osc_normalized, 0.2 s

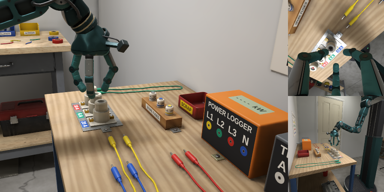R 499 107 102, 0 0 -100, -92 -39 0, 46, tips 0 -31 152, 27 15 152, -27 16 152. Base. Camera 505 -589 347, 17 92 -36, 98 -17 3

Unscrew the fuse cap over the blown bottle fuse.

[0.059, 0.023, -0.085, 0.000, 0.001, 0.038, 0.38, 0.000, 0.000, 0.000, 0.000, 0.000, 0.000, 0.000, 0.000, 0.000, 0.000, 0.000, 0.000]
